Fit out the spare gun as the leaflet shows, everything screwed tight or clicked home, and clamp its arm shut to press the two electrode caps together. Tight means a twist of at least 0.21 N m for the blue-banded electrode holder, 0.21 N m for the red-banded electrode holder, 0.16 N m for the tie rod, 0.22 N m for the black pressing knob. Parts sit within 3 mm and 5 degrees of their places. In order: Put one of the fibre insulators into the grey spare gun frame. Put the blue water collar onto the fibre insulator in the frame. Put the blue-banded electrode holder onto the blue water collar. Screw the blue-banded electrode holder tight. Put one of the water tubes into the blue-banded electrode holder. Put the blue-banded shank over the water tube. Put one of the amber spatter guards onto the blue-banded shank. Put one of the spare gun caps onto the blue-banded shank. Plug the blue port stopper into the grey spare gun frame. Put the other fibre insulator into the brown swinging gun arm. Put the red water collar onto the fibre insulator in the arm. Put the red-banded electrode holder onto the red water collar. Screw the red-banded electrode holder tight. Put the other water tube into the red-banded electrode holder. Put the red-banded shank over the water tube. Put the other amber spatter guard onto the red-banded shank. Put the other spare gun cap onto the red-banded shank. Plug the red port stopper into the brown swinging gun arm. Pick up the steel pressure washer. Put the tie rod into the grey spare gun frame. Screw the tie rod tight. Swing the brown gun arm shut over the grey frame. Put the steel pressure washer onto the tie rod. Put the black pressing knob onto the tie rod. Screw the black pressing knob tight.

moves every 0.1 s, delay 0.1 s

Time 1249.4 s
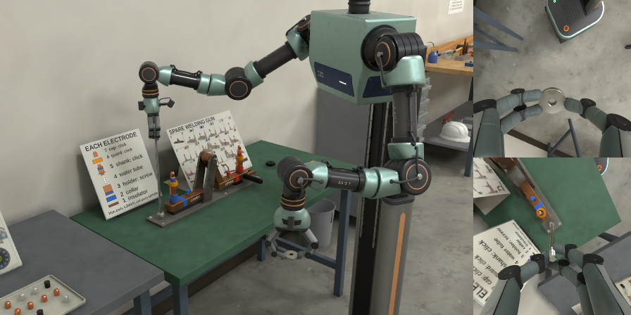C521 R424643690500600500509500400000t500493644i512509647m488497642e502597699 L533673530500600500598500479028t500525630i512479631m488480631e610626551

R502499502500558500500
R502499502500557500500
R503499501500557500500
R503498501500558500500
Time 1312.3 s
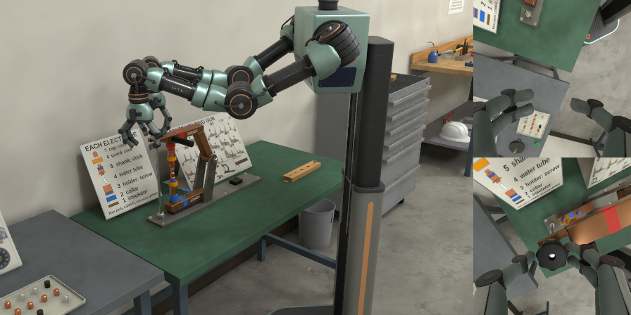C521 R426638690500600500591500542053t500463645i512534647m488534647e503594707 L427628617500600500590500456049t500533629i512468630m488468630e504590616

hold
R502499501500495500500
R502499501500474500500
R502499500500453500500
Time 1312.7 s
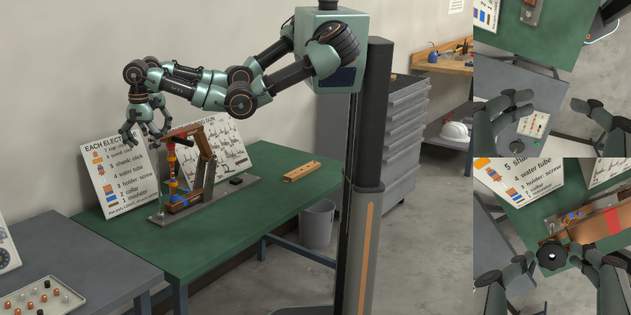C521 R426638690500600500584500555054t500464645i512535647m488535647e503594707 L427628617500600500590499456049t500533629i512468630m488468630e504590616

R502499500500443500500
R502498500500442500500
R502498501500442500500
R502499501500441500500
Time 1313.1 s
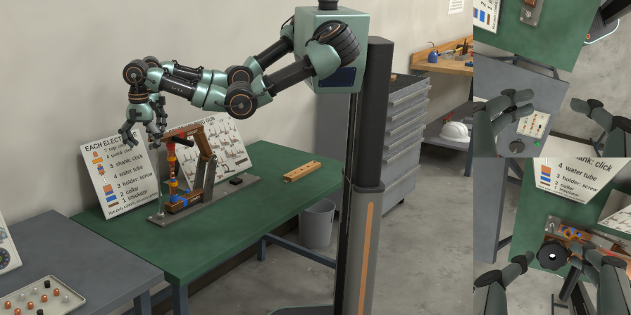C521 R426638690500600500516500599054t500464645i512535647m488535647e503594707 L427628617500600500590500456049t500533629i512468630m488468630e504590616

R502499501500441500500
R502499500500442500500
R502499500500443500500
R501499500500442500500
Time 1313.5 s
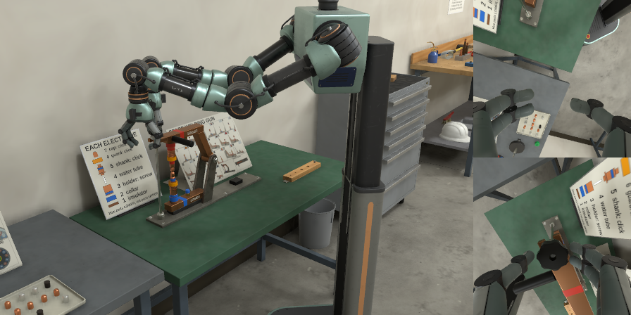C521 R426638690500600500436500577054t500464645i512535647m488535647e503594707 L427628617500600500590499456049t500533629i512468630m488468630e504590616

R501499501500441500500
R502499501500441500500
R502499501500442500500
R502499500500443500500
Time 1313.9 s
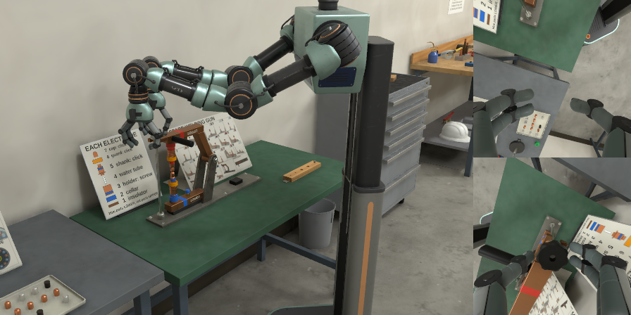C521 R426638690500600500400500503054t500464645i512535647m488535647e503594707 L427628617500600500590499456049t500533629i512468630m488468630e504590616

R502498500500442500500
R502498500500441500500
R502499500500441500500
R502499501500442500500
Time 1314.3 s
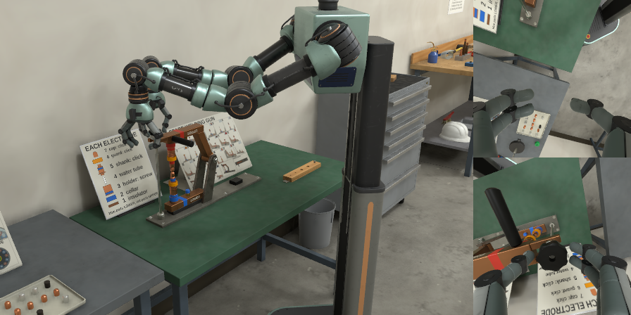C521 R426638690500600500433500426054t500464645i512535647m488535647e503594707 L427628617500600500590500456049t500533629i512468630m488468630e504590616

R502499501500443500500
R501499501500441500500
R501499500500442500500
R502499500500442500500
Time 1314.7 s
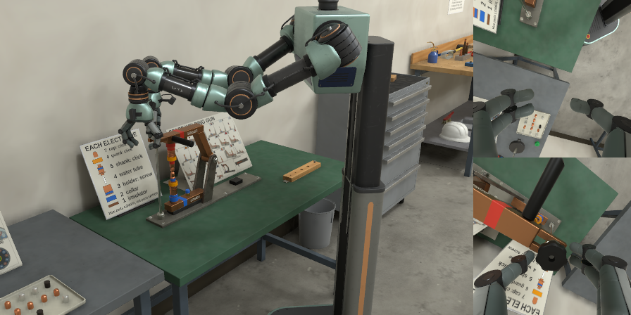C521 R426638690500600500510500401054t500464645i512535647m488535647e503594707 L427628617500600500590499456049t500533629i512468630m488468630e504590616

R502499500500442500500
R502499501500442500500
R502498501500441500500
R502498501500441500500
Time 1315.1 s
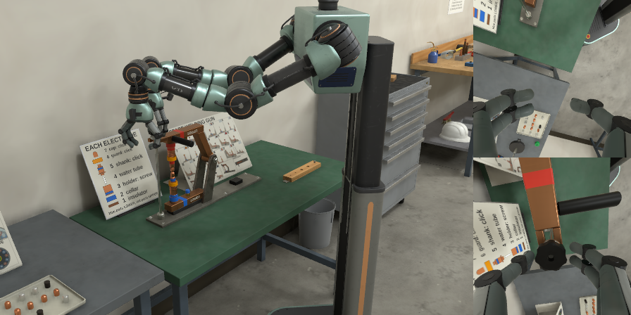C521 R426638690500600500581500442054t500464645i512535647m488535647e503594708 L427628617500600500590500456049t500533629i512468630m488468630e504590616

R501499500500443501500
R501499500500461501500
R502499500500483500500
hold
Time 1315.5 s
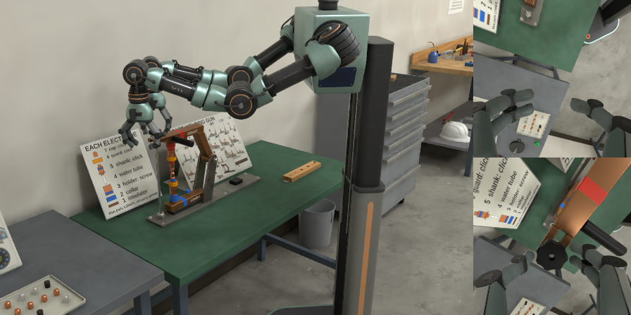C521 R426638690500600500600500494054t500464645i512535647m488535647e503594707 L427628617500600500590499456049t500533629i512468630m488468630e504590616

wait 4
R501499501
hold
hold
R502499501
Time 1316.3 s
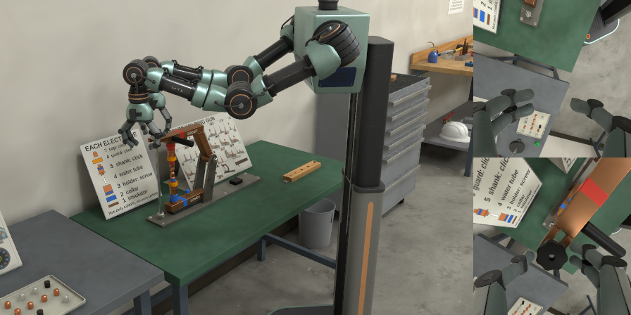C521 R426638690500600500600500494054t500464645i512535647m488535647e503594708 L427628617500600500590499456049t500533629i512468630m488468630e504590616

hold
Rt500505500i500495500m500495500
hold
Rt500505500i500495500m500495500
Rt500505500i500494500m500495500
Rt500505500i500494500m500495500
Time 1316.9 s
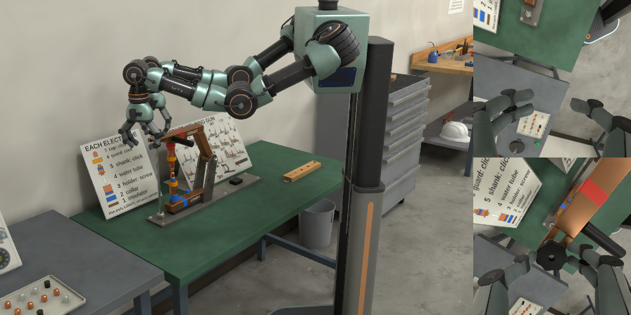C521 R426638690500600500600500494044t500469646i512530647m488530647e503594708 L427628617500600500590499456049t500533629i512468630m488468630e504590616

Rt500500499i500494500m500494500
Rt500499500i500499500m500494500
Rt500507499i500495499m500496499
Rt500517496i500490497m500491497
Rt500521494i500487496m500489496
R501499500500508500500t500517495i500488497
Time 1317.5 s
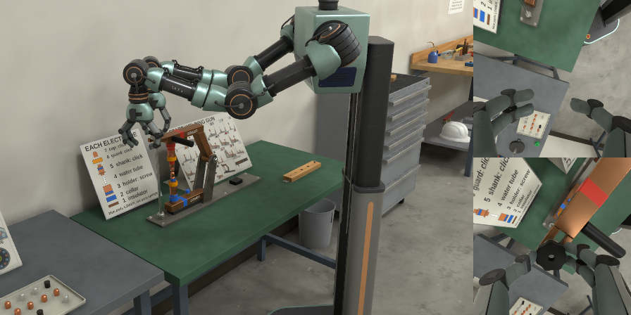C521 R426638690500600500600500494038t500471646i512526647m488526647e503594708 L427628617500600500590499456049t500533629i512468630m488468630e504590616

R502499500500530500500t500517495i500487496m500488497
R502499501500549500500t500517495i500486496
R502499501500557500500t500518495m500487497
R502499501500558500500t500521493i500484495m500485495
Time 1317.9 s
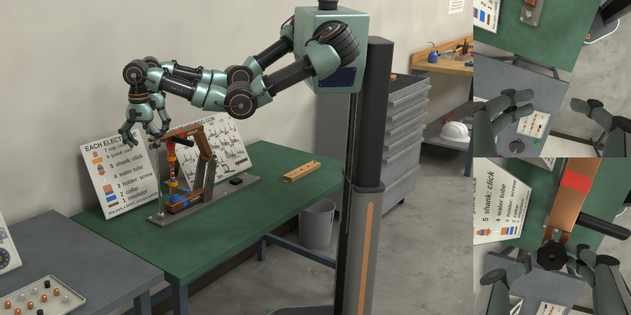C521 R425638690500600500586500448037t500471645i512526647m488526647e503594708 L427628617500600500590500456049t500533629i512468630m488468630e504590616

R502499500500559500500t500523492i500482494m500484495
R502499500500558500500
R502498500500558500500
R503498500500558500500
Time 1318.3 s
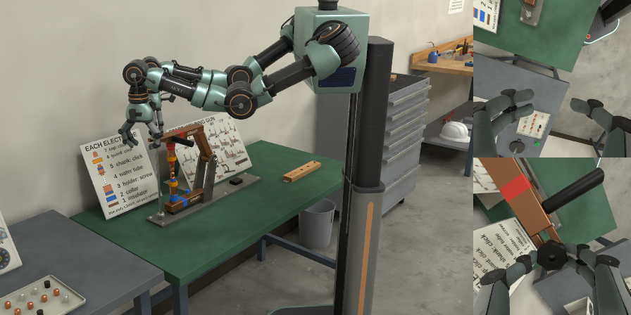C521 R425638690500600500517500402037t500471645i512526646m488525646e503594708 L427628617500600500590499456049t500533629i512468630m488468630e504590616

R503499500500559500500
R502499500500559500500
R502498500500558500500
R502498500500559500500
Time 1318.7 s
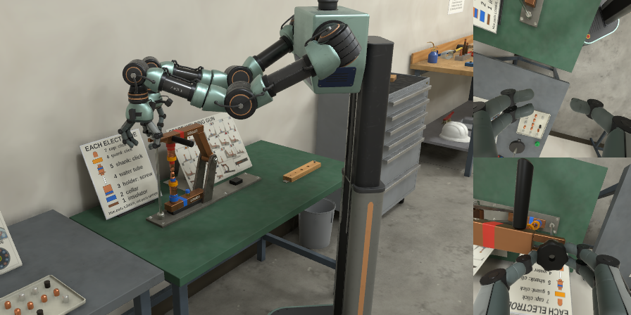C521 R425638690500600500438500422037t500471645i512526646m488525646e503594708 L427628617500600500590499456049t500533629i512468630m488468630e504590616

R502499500500559500500
R502499500500558500500
R502498500500558500500
R502498500500558500500
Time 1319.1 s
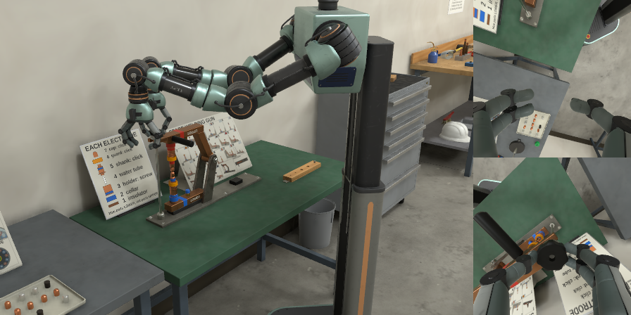C521 R425639690500600500400500495037t500471645i512526646m488525646e503594708 L427628617500600500590499456049t500533629i512468630m488468630e504590616

R502499500500559500500
R502499500500559500500
R502498500500559500500
R502498500500559500500
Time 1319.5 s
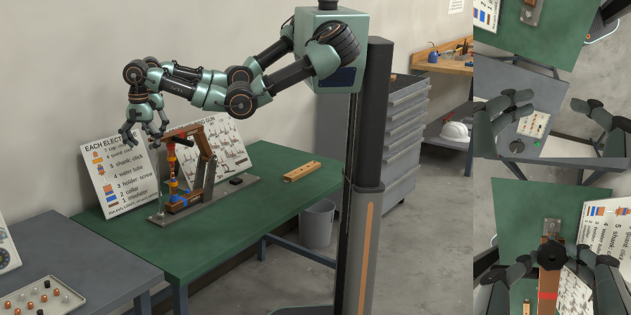C521 R426639690500600500430500572037t500471645i512526646m488525646e503594708 L427628617500600500590499456049t500533629i512468630m488468630e504590616

R502499500500558500500
R502499500500558500500
R502498500500558500500
R502498500500559500500
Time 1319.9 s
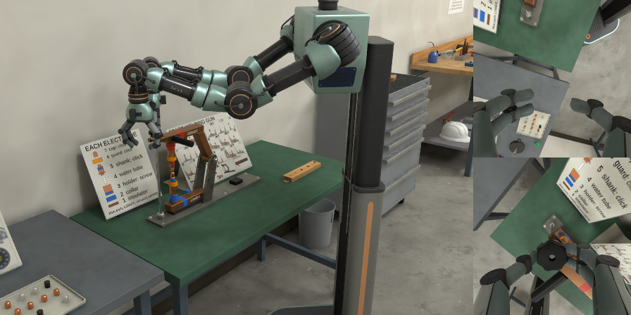C521 R426639690500600500507500600037t500471645i512526646m488525646e503594708 L427628617500600500590499456049t500533629i512468630m488468630e504590616

R502499500500559500500
R502499500500558500500
R502498501500555500500
R502498501500534500500
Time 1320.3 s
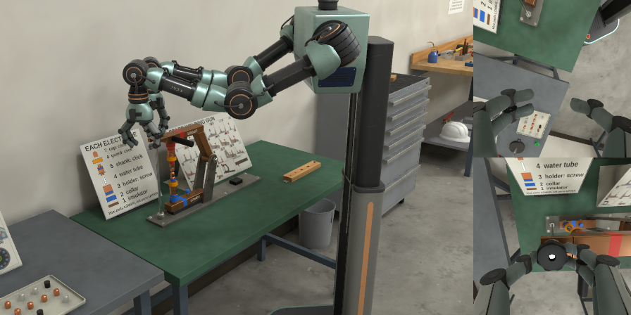C521 R426639690500600500580500560037t500471645i512526646m488525646e503594708 L427628617500600500590499456049t500533629i512468630m488468630e504590616

R502498501500514500500
hold
hold
hold
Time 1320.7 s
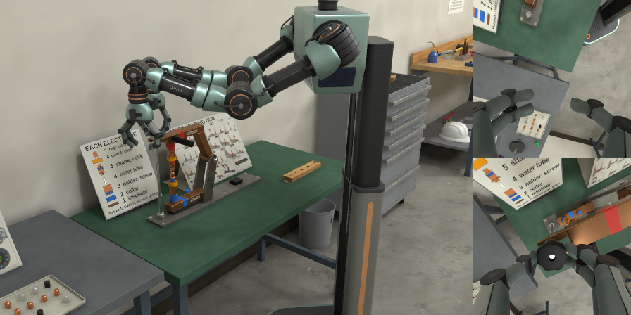C521 R426639690500600500591500542038t500471645i512526647m488526647e503594708 L427628617500600500590499456049t500533629i512468630m488468630e504590616

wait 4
Rt500512497i500491498m500492498
Rt500501500i500499500m500499500
Rt500498500i500501500m500502500
Rt500497500i500503500m500503500
Rt500497500i500504500m500504500
Rt500494500i500508500m500508500
hold
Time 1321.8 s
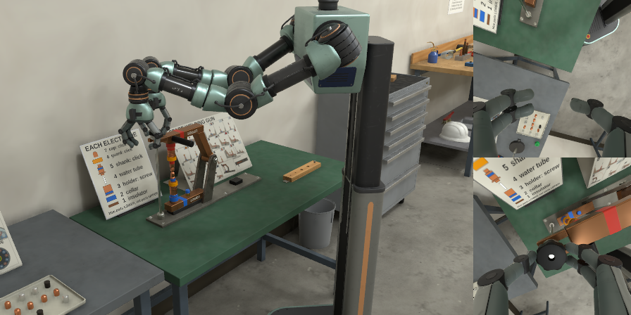C521 R426638690500600500591500542047t500466646i512530647m488530647e503594708 L427628617500600500590500456049t500533629i512468630m488468630e504590616

Rt500497500
Ri500502500
hold
R502499500500487500500
R502499500500465500500
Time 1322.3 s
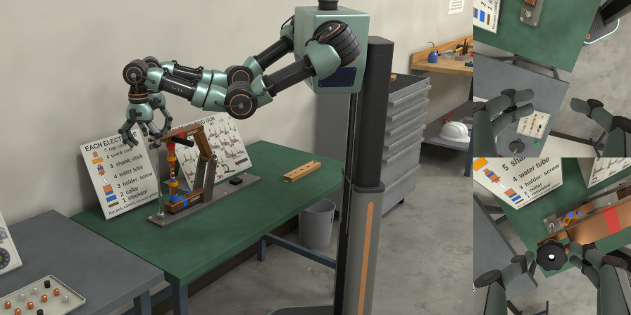C521 R426638690500600500590500544054t500463646i512535647m488535647e503594708 L427628617500600500590500456049t500533629i512468630m488468630e504590616

R502498500500448501500
R502498501500442501500
R502499501500442500500
R502500500500442500500
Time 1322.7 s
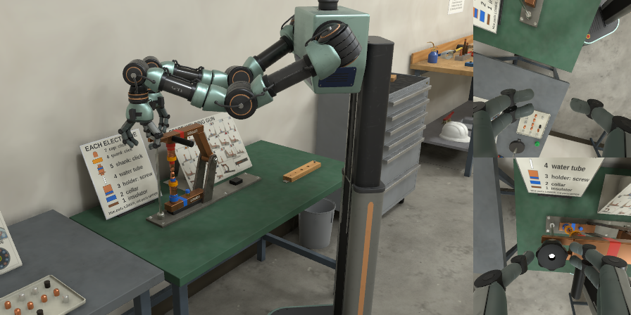C521 R426638690500600500537500593054t500463646i512535647m488535647e503594708 L427628617500600500590500456049t500533629i512468630m488468630e504590616

R501499500500443500500
R502499500500442500500
R502498501500441500500
R502499501500442500500
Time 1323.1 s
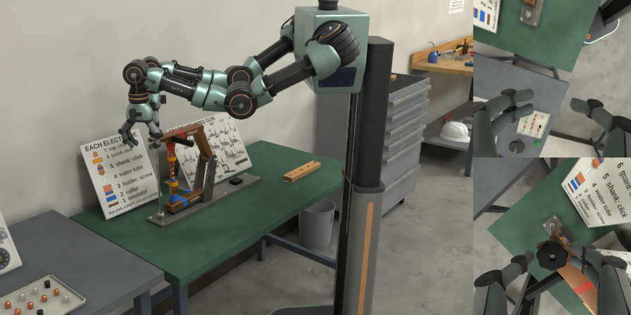C521 R426638690500600500455500589054t500463646i512535647m488535647e503594707 L427628617500600500590499456049t500533629i512468630m488468630e504590616

R502499501500442500500
R502499500500442500500
R502499500500442500500
R501499500500442500500
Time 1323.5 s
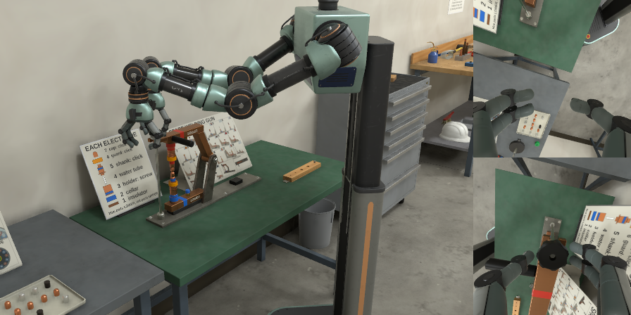C521 R426638690500600500403500526054t500463646i512535647m488535647e503594707 L427628617500600500590500456049t500533629i512468630m488468630e504590616

R501498501500441500500
R502498501500443500500
R502499501500442500500
R502499500500442500500
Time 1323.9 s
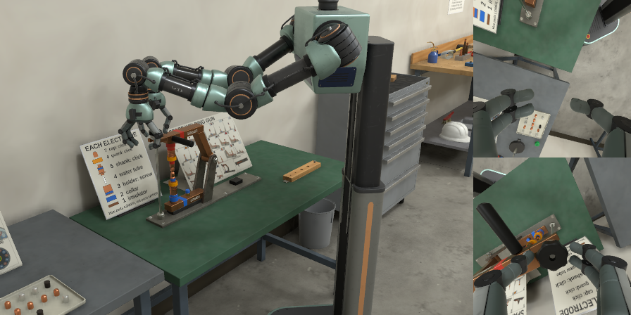C521 R426638690500600500417500444054t500463646i512535647m488535647e503594707 L427628617500600500590499456049t500533629i512468630m488468630e504590616

R502499500500442500500
R502499500500442500500
R502499500500442500500
R502499500500441500500
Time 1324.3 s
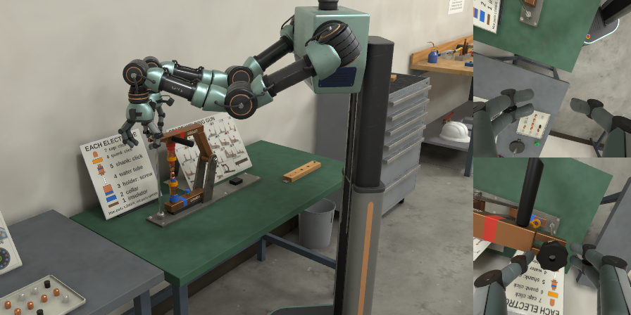C521 R426638690500600500486500401054t500463646i512535647m488535647e503594707 L427628617500600500590500456049t500533629i512468630m488468630e504590616

R502499501500441500500
R502499501500442500500
R501499501500443500500
R501499500500443500500
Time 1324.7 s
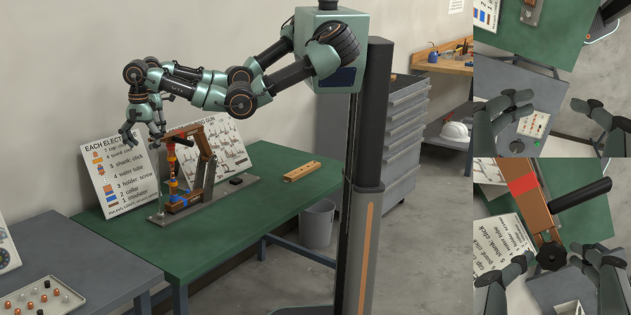C521 R426638690500600500566500425054t500463646i512535647m488535647e503594708 L427628617500600500590500456049t500533629i512468630m488468630e504590616

R502498500500443500500
R502498500500448500500
R502499501500469500500
hold
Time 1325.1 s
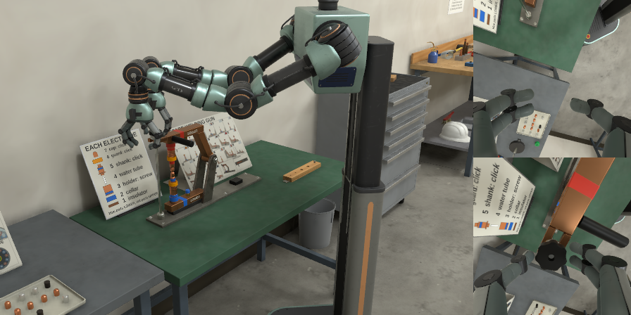C521 R426638690500600500600500491054t500463646i512535647m488535647e503594708 L427628617500600500590499456049t500533629i512468630m488468630e504590616

hold
hold
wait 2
R501499500
hold
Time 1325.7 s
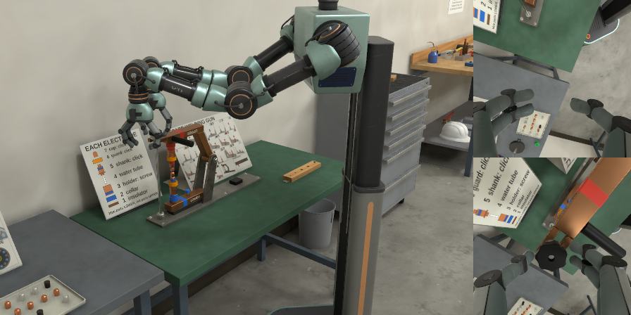C521 R426639690500600500600500494054t500463646i512535647m488535647e503594708 L427628617500600500590500456049t500533629i512468630m488468630e504590616

hold
R502499500t500502500i500498500m500498500
Rt500505500i500495500m500495500
Rt500505500
Rt500505500i500495500m500495500
Rt500505500i500495500m500495500
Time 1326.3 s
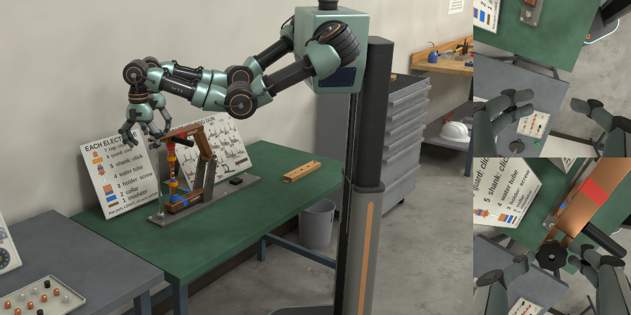C521 R426639690500600500600500494046t500467646i512531647m488531647e503594708 L427628617500600500590500456049t500533629i512468630m488468630e504590616

Rt500505500i500495500m500495500
Rt500501500i500495500m500495500
Rt500502500i500498500m500499500
Rt500511497i500492498m500493498
Rt500520494i500487496m500487496
Rt500524492i500483495m500484495
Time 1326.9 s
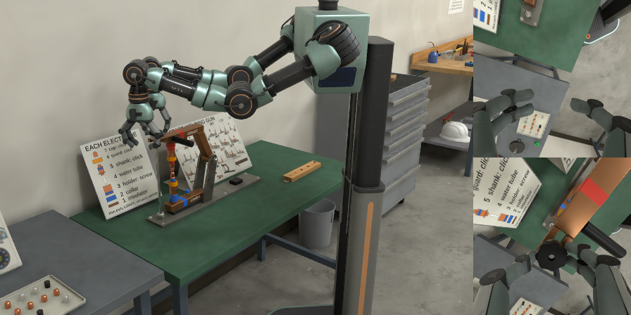C521 R426639690500600500600500494039t500471646i512527647m488527646e503594708 L427628617500600500590500456049t500533629i512468630m488468630e504590616

R502499500500517500500m500484495
R502499500500540500500i500483495m500483495
R502499500500553501500
R502499500500556501500
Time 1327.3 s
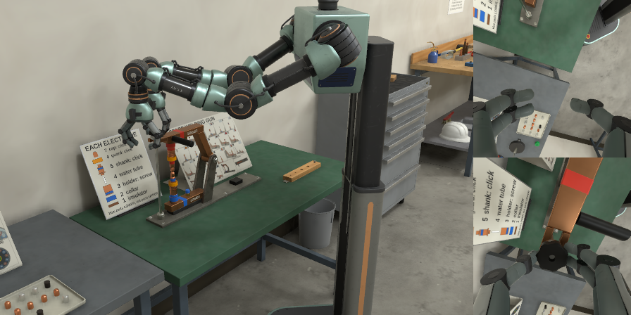C521 R425639690500600500587500450038t500472645i512526647m488526646e503594707 L427628617500600500590499456049t500533629i512468630m488468630e504590616

R502499500500559500500
R502499500500558500500
R502499500500559500500
R502499500500559500500
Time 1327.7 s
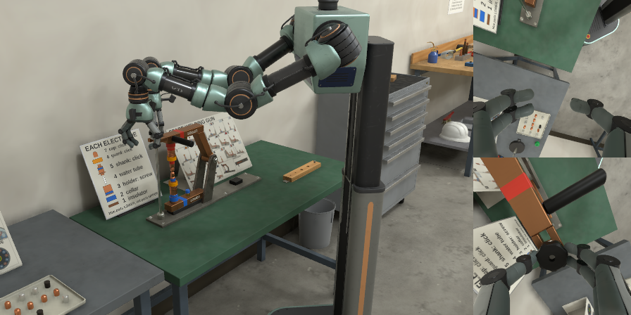C521 R425639690500600500519500402038t500472645i512526646m488526646e503594707 L427628617500600500590499456049t500533629i512468630m488468630e504590616

R502499501500558500500
R502499500500557500500
R502499500500558500500
R502499500500559500500
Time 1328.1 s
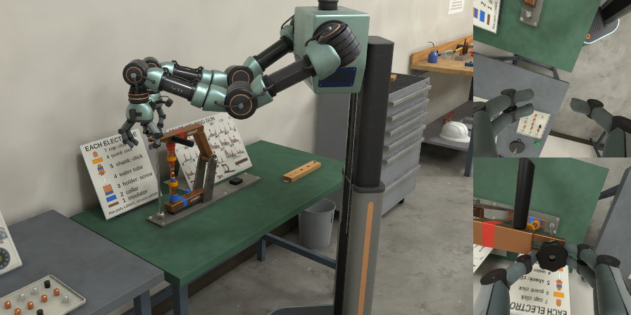C521 R425639690500600500439500421038t500472645i512526646m488526646e503594708 L427628617500600500590499456049t500533629i512468630m488468630e504590616

R502499500500559500500
R502499500500557500500
R502499500500557500500
R502499500500558500500
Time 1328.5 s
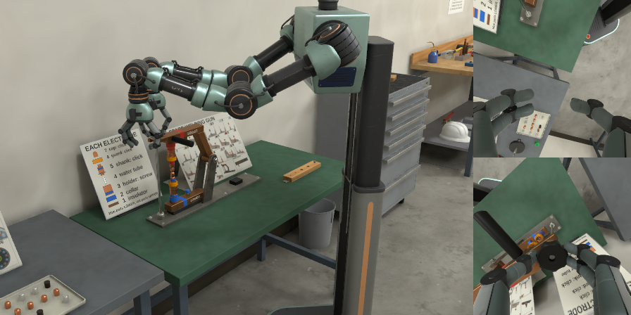C521 R425639690500600500400500494038t500472645i512526646m488526646e503594708 L427628617500600500590499456049t500533629i512468630m488468630e504590616

R502499500500558500500
R502499500500558500500
R502498500500558500500
R502499500500558500500
